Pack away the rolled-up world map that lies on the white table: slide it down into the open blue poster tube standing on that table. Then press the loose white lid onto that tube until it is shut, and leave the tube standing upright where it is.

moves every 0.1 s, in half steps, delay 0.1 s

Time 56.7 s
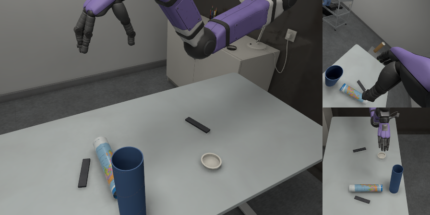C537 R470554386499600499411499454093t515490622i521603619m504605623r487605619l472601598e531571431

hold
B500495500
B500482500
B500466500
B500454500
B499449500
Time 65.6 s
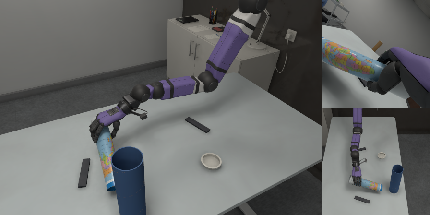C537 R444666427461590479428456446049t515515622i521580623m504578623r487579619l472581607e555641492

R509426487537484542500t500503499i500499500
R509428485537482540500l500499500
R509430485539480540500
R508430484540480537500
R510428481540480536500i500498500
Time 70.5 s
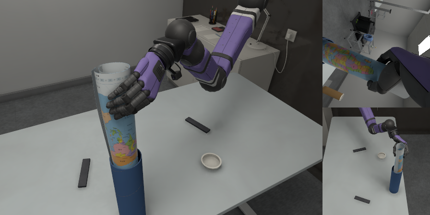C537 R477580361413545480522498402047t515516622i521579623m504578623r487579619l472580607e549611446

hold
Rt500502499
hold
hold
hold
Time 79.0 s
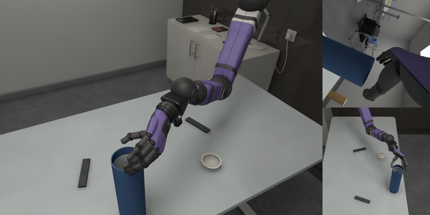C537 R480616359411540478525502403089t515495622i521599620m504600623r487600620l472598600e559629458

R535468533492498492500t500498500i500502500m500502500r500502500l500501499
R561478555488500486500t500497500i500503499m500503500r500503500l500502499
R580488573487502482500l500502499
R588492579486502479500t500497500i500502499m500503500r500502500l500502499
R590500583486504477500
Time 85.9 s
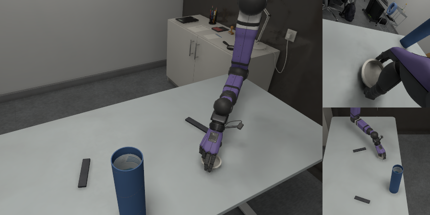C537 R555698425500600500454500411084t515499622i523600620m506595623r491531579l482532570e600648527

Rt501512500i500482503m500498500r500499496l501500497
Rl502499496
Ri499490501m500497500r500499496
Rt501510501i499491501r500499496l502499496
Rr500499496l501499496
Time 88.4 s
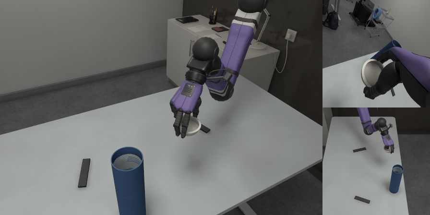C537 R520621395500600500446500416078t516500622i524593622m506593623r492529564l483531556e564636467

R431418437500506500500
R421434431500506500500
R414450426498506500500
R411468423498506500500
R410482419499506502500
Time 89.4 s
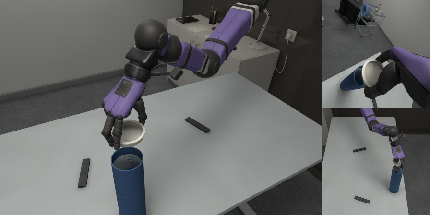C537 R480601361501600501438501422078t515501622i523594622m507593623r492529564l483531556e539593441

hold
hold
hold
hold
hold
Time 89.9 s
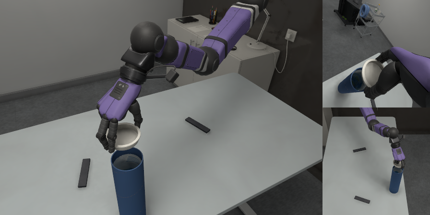C537 R478601359500600500438500422078t515501622i523594622m507593623r492529564l483531556e538591440

R500518500503494503500
R500536500506488507500
R502548501508484508500
R502550500508484508500
R502548500508484506500
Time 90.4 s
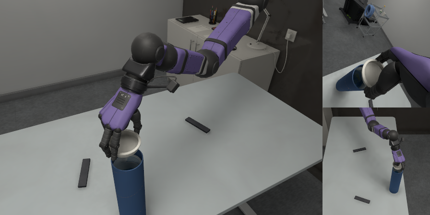C537 R478609360495600504445501416078t515501622i523594622m507593623r492529564l483531556e538594441

R502540500506488507500e513518501
R502530500503492505500e514516499
R506522499
R501510498t501509501i500491502m499497501
R505506495
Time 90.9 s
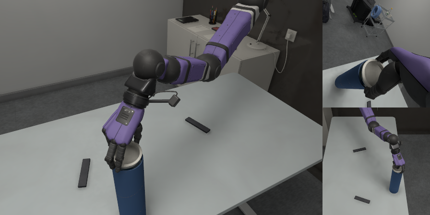C537 R478618359491599508452502412078t515501622i524594622m506593623r492529564l483531556e541598442

R507504494
R505504495
R501504498497504497500m500499499
R500506500495508495500
R497506503494512493500
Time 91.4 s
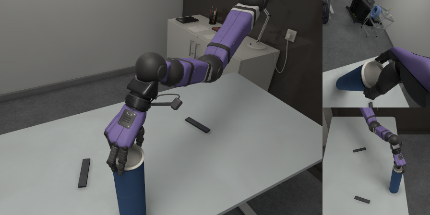C537 R479619358492599507450502413079t515499622i524593622m506592623r492529564l483531556e542598441

R499506502492512494500
R497506503492516492500
R495510505491520490500
R495510503491520490500
R497510505494516491500t503512501
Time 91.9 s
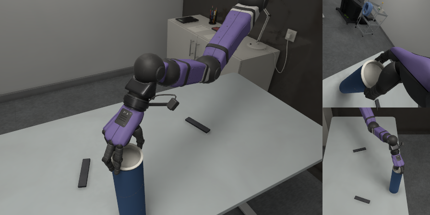C537 R479620358500600500438500422080t514499622i524593622m506593623r492529564l483531556e541600443

R499512504
hold
R500512502
R500510502
hold
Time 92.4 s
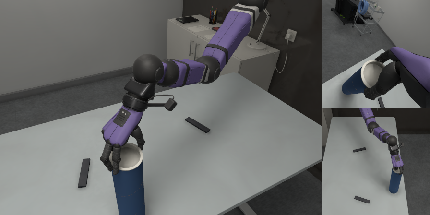C537 R478620359503600498434500425080t515498622i524593622m506593623r492529564l483531556e541601444

R500506502498502500500t503512501m501497501
hold
R500508502
R500500500
hold
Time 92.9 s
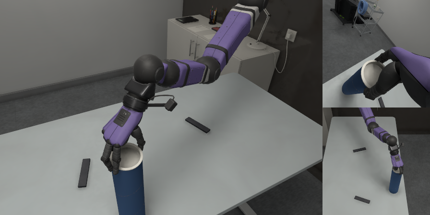C537 R478620359503600497434500425080t515498622i525592622m506593623r492529564l483531556e541601444

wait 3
Rt501508501i499495501m500498500r500500499
Rt500502500i500499500m500499500r500500499
Rt500499500i500501500m500501500r499500500l499500500
Rt500498500i500502499m500503500r499500500l499500500
Rt500496500i500503499m500504500r500500499l501500500
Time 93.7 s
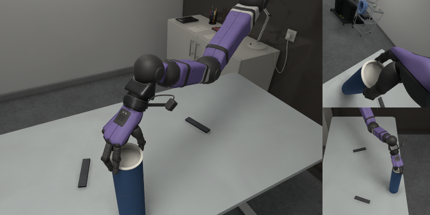C537 R478620359503600497434500425082t516497622i525593622m506593624r492529564l483531556e541601443

Rt500495500i500506498m500507500r500500501l501500502
Rt500495500i500509497m500509500r500501505l500500506
Rt499497500r500501506l500501510
Ri499504499m500504499l500500506
Rr500501503l500500506
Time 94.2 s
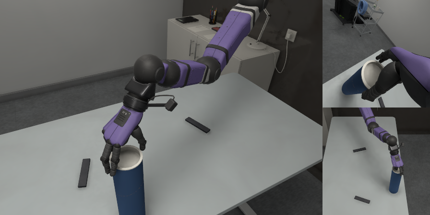C537 R478620359502600497434499425093t516490622i525603619m507604624r492529569l482531562e541601444

R500496500r500501503l500500505
R500484500r500501503
R500472502495500503500r499501503
R501466506484502510500r499501503l500501502
R502470510475504514500
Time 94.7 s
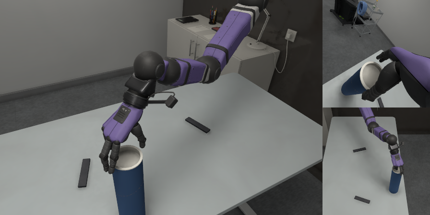C537 R478617359501600495434497425093t515490622i524604619m507605623r492531575l482531568e541601443

R503474512469506518500l500501502
R502476510469506518500
R504484507477504514500
R501488504484502510500l501501501
hold
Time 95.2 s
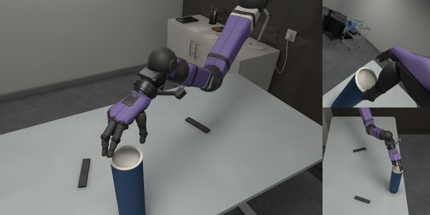C537 R479610361486595472433470432093t515490622i524604619m507605623r491532578l481532570e546614451

R500500500497500503500
hold
R500502500500500500500r500499500
R500500500t501501500i500501500
Rt523515503i501506497m500505499r500500502
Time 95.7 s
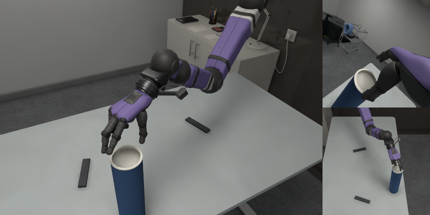C537 R479609361483593468434466433093t515490622i524604619m507605623r491532578l482532570e547616452

Rt551543494i502522488m499516495r498513522l498504510
Rt556571476i502529480m499527489r493556539l490525529
Rt528585457i502526479m498535479r493592521l479563525
Rt493572458i501513487m499527481r494586494l481573504
Rt479542475m499513489l486556485
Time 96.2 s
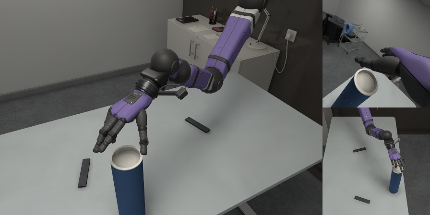C537 R479609361483593469434466433059t579560601i526633600m505634611r485586619l472560600e547616452

Rt484516492i500502497l496523487
Rt493500502i496489511m499494506r500506495l500508493
Rt494486509i491459526m499452523r501478513l502495504
Rt487471512i492428526m500410509r504429515l507462516
Rt476460506i496429511m502409484r507407489l515430502
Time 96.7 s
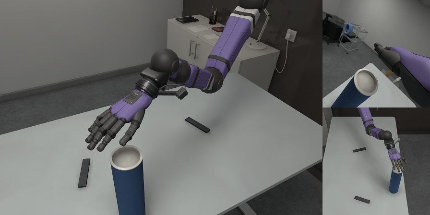C537 R479609361483593469434466433007t555593584i519611615m503617620r483621610l461610591e547616452

Rt470459495i499457500m503441465r507428468l517433481
Rt479473493l506457470
Rt487485494i500496499l507484479
Rt496497498m500497495r501496492
R500504500t498498499i501495499r501498493l502499497
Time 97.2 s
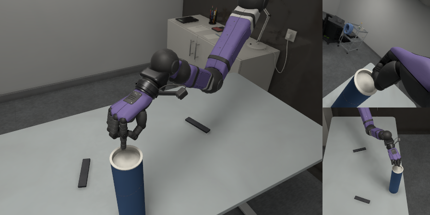C537 R479609361483593469434466433000t523547581i517554621m506537589r491533584l479532573e547616452

R500520500t499499499
R500536500m500500499
R500548502
R500548500500502500500
R500540500
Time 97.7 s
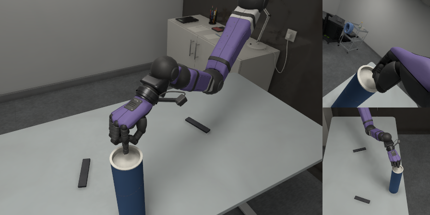C537 R479617361483594469434466434000t522545580i518550619m506536587r492532578l480532571e549620454

R500530500
R500522502
R500516502
R502518501
R503524503
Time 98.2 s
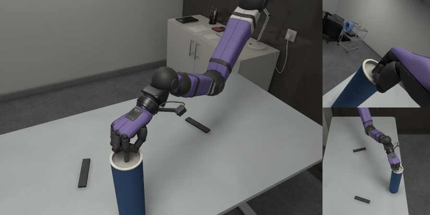C537 R478622361483593468433465434000t522545580i518550619m506536587r492532578l480532571e550622456

R503530503
R503534503
R505538505
R506542507
hold
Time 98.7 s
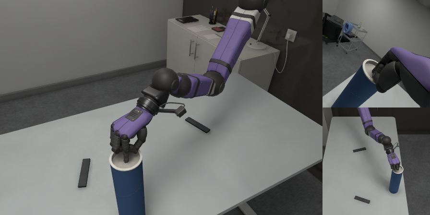C537 R478622360481592467434463435000t522545580i518550619m506536587r492532578l480532571e551623457

hold
R508540506509500494500
R510532508510500491500
R507506504
R502474501503500497500i500497499
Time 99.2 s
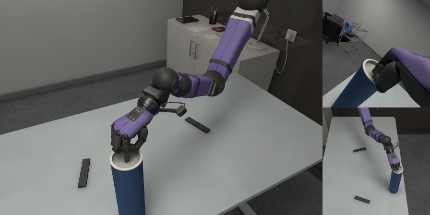C537 R479622361483593468433465434000t522545580i518552620m506536587r492532578l480532571e551622456

R500440500
R500418502497498503500
R510422514
R520432530i500501500
R527444535i500501500
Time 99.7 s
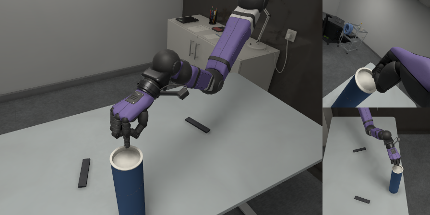C537 R480608363483593468434465434000t522545580i518550619m506536587r492532578l480532571e548618453

R527458535502498500500i500501500
R525468533i500499500
R519472528i500499500
R515480521
hold
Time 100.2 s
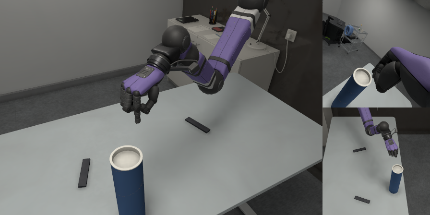C537 R487597371483593468434466433000t522545580i518550619m506536587r492532578l480532571e548618453

hold
hold
hold
Rt499500502i500502501
Rt498498512i499514503m500505509r499500505
Rt496481534i497533504m498520526r498508523l499504512
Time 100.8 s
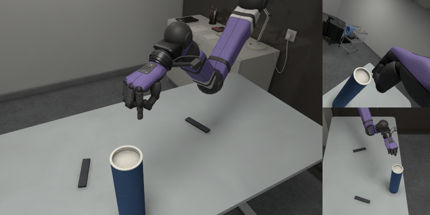C537 R488596373484594469434466433000t522545581i518551620m506537587r492532578l480532571e548618453

Rt495461538i501539501m497549534r497531540l495521529
Rt495451527i503534498m498557525r497559536l491550531
Ri505522496m500544509r498557518l493561514
Rt499480501i503512497m501523500r500536502l495546498
Rm501510499r500517497l500522493
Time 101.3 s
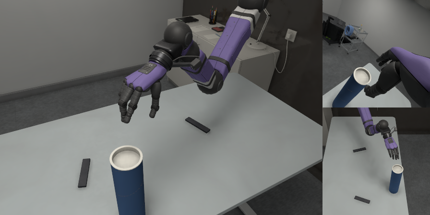C537 R488596372484594469434466433089t515496623i520600620m504599624r488592623l471588604e548618453

Rt500496499i501502499r500510497l501508496
Rr500507498
hold
hold
hold
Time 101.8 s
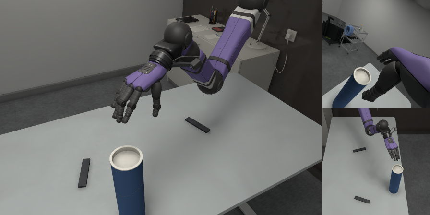C537 R488596372484594469434466433093t515490622i521603619m504605623r488606619l472602598e548618453

hold
hold
hold
hold
hold
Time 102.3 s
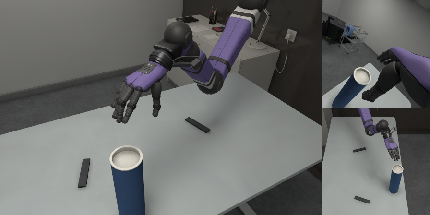C537 R488596372484594469434466433093t515490622i521603619m504605623r488606619l472602598e548618453

hold
hold
hold
hold
hold
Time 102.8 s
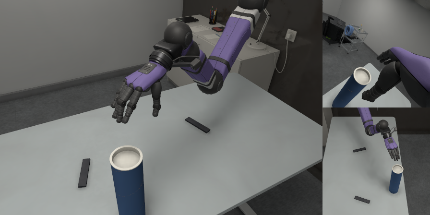C537 R488596372484594469434466433093t515490622i521603619m504605623r488606619l472602598e548618453

done
